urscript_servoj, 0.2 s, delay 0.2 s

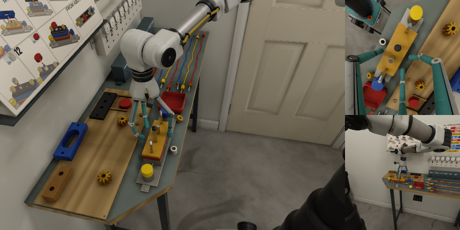R joints 67 50 -90 110 74 -73 62, 515 -180 54, -2 13 -99, 100 -2 -2, 70, tips 0 -68 200, 24 14 200, -24 14 200. Torso joints 502. Base. Camera 314 303 663, 17 -67 -72, -98 -21 -3
servoj([1.1776, 0.8690, -1.5748, 1.9240, 1.2984, -1.2741, 1.0885])
rq_move(153)
set_thumb([0.000, -0.068, 0.200])
set_index([0.024, 0.014, 0.200])
set_middle([-0.024, 0.014, 0.200])
set_torso([0.502])
set_base([0.000, 0.000, 0.0000])

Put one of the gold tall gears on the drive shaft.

servoj([1.2891, 0.7453, -1.5451, 1.8935, 1.4102, -1.4428, 1.2369])
rq_move(168)
set_thumb([0.000, -0.058, 0.200])
set_index([0.018, 0.011, 0.198])
set_middle([-0.019, 0.011, 0.198])
set_torso([0.503])
set_base([0.000, 0.000, 0.0001])
